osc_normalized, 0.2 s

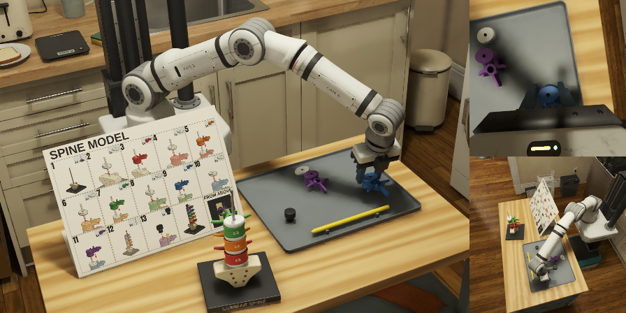R 541 438 882, -32 3 -95, 9 100 0, 40. Base. Camera 1769 -372 1893, -79 29 -54, 38 92 -6

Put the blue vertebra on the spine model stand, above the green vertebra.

[0.004, -0.007, 0.205, 0.025, -0.017, 0.039, 0.45, 0.000, 0.000, 0.000]
